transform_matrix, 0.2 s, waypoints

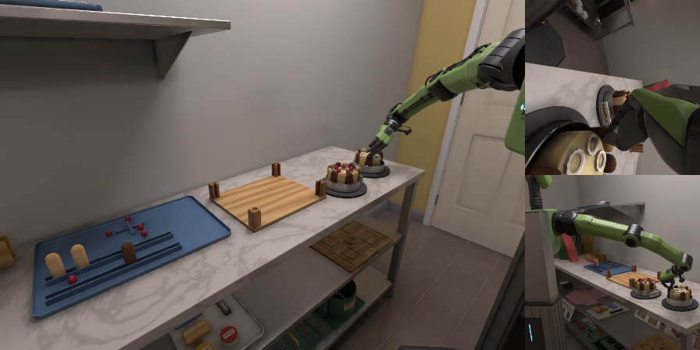R 183 -669 920, 55 -16 -82, 33 94 4, 0, tips 15 38 124, 16 59 125, 7 44 63, -10 42 56. Base. Camera 588 512 1323, 7 -92 -39, -100 -6 -3
matrix: -0.767 0.331 0.550 0.183 0.291 0.943 -0.161 -0.669 -0.572 0.036 -0.819 0.920; gripper: 0.000; thumb: 0.015 0.038 0.124; index: 0.016 0.059 0.125; middle: 0.007 0.044 0.063; ring: -0.010 0.042 0.056
base: 0.000 0.000 0.000

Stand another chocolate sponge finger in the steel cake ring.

matrix: -0.767 0.331 0.550 0.183 0.290 0.943 -0.162 -0.669 -0.572 0.035 -0.819 0.916; gripper: 0.001; thumb: 0.016 0.047 0.121; index: 0.017 0.050 0.122; middle: 0.006 0.044 0.063
